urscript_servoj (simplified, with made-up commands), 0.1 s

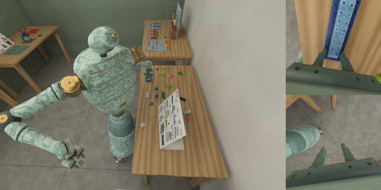R joints 67 93 -92 125 -128 79 164, 282 -432 223, 0 -1 -100, 48 -88 1, 50. L joints -43 0 72 84 71 -86 73, -155 546 24, 1 2 -100, 77 64 2, 45. Torso joints 437. Base. Camera 733 -282 1087, -52 42 -74, 66 75 -3
right: servoj([1.1729, 1.6298, -1.5998, 2.1742, -2.2338, 1.3739, 2.8583])
right: rq_move(139)
left: servoj([-0.7468, 0.0052, 1.2537, 1.4729, 1.2313, -1.4923, 1.2774])
left: rq_move(152)
set_torso([0.437])
set_base([0.000, 0.000, 0.0000])

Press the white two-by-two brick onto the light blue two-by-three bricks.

left: servoj([-0.7487, 0.0038, 1.2593, 1.4820, 1.2371, -1.5045, 1.2833])
